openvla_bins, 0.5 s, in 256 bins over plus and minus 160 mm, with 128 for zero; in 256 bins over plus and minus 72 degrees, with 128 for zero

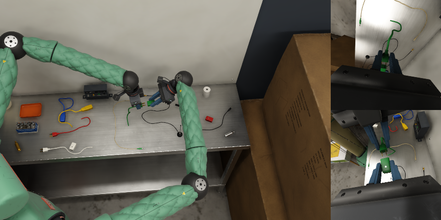R -66 -40 1692, -73 49 47, -22 -83 52, 24. L -137 -27 1684, 12 51 85, -21 -83 52, 20. Camera 1624, 2 -53 -85

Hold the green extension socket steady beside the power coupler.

128 128 128 128 128 128 1 139 126 129 128 128 130 1
